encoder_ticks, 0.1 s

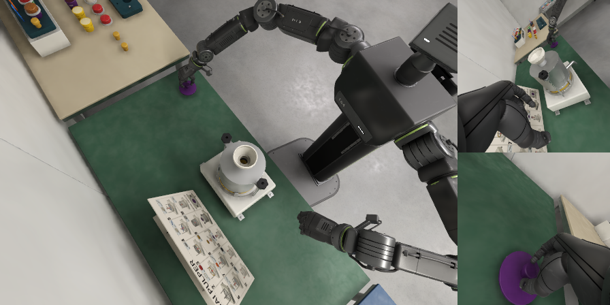R joints 72 66 -112 60 114 -17 -14, 538 -540 795, 0 0 -100, 100 -7 0, 17, tips 13 18 105, 13 60 106, 5 37 62, -8 34 56, -18 33 50. L joints 119 73 -108 113 116 -61 -23, 458 241 1103, 0 0 -100, -50 87 0, 30, tips 13 -10 104, 12 -69 105, 6 -36 63, -8 -34 56, -18 -33 50. Torso joints 738. Base. Camera 746 186 1844, -21 -30 -93, -90 43 7
2866,2799,777,2733,3350,1856,1887,17,13,18,105,13,60,106,5,37,62,-8,34,56,-18,33,50,3403,2874,814,3335,3362,1355,1783,30,13,-10,104,12,-69,105,6,-36,63,-8,-34,56,-18,-33,50,738,0,0,2048

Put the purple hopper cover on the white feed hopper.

2862,2797,780,2730,3352,1858,1884,18,13,18,105,13,60,106,5,37,62,-8,33,55,-18,33,51,3403,2874,814,3335,3362,1355,1783,30,13,-10,104,12,-69,104,6,-36,62,-8,-34,56,-18,-33,50,738,0,0,2048
